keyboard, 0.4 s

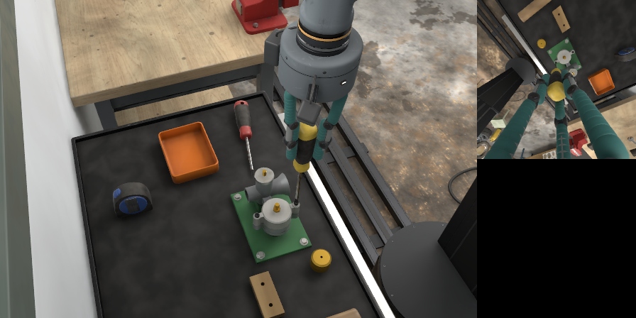R 89 569 479, -2 100 0, -87 -2 -49, 31. Base. Camera 1775, -2 78 62, 100 2 0

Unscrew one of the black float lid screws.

> a2 q51 x30
